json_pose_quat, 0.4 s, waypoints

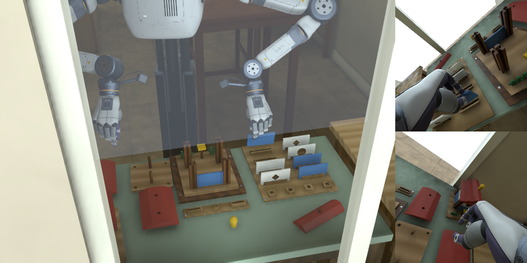R 548 -107 200, 0 0 -100, 100 0 0, 11, tips 15 28 125, 15 65 125, 6 43 74, -10 40 66, -21 39 59. L 356 327 86, 0 1 -100, -97 -24 0, 0, tips 18 -40 123, 17 -58 125, 6 -44 75, -10 -40 66, -21 -39 59. Base. Camera 1729 257 1066, -81 -8 -57, -6 100 -4
{"right": {"position": [0.548, -0.107, 0.200], "rotation": [0.000, -0.708, -0.706, 0.000], "gripper": 0.011, "thumb": [0.015, 0.028, 0.125], "index": [0.015, 0.065, 0.125], "middle": [0.006, 0.043, 0.074], "ring": [-0.010, 0.040, 0.066], "little": [-0.021, 0.039, 0.059]}, "left": {"position": [0.356, 0.327, 0.086], "rotation": [0.002, -0.789, 0.614, 0.002], "gripper": 0.000, "thumb": [0.018, -0.040, 0.123], "index": [0.017, -0.058, 0.125], "middle": [0.006, -0.044, 0.075], "ring": [-0.010, -0.040, 0.066], "little": [-0.021, -0.039, 0.059]}, "base": [0.000, 0.000, 0.000]}

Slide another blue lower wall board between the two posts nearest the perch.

{"right": {"position": [0.547, -0.107, 0.200], "gripper": 0.012, "middle": [0.006, 0.043, 0.073], "little": [-0.020, 0.039, 0.058]}, "left": {"position": [0.368, 0.308, 0.166], "rotation": [0.000, -0.789, 0.614, 0.000], "thumb": [0.018, -0.045, 0.122], "index": [0.018, -0.053, 0.123], "middle": [0.007, -0.043, 0.074], "ring": [-0.010, -0.040, 0.067], "little": [-0.021, -0.039, 0.060]}}
